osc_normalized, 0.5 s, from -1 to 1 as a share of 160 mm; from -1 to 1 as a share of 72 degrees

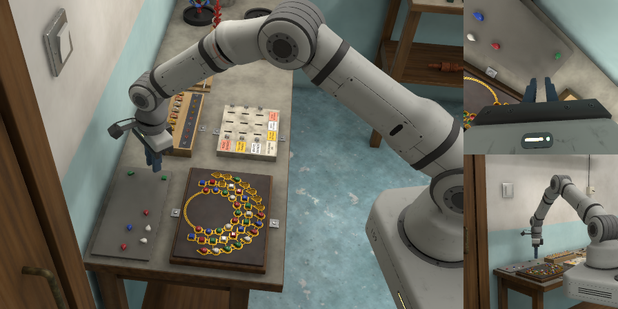R 609 -356 56, 3 -1 -100, 47 -88 2, 17. Base. Camera 597 565 995, -14 -70 -70, -99 16 3

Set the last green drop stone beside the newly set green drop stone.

[0.313, -0.094, -0.125, 0.005, -0.002, -0.166, 0.69, 0.000, 0.000, 0.000]
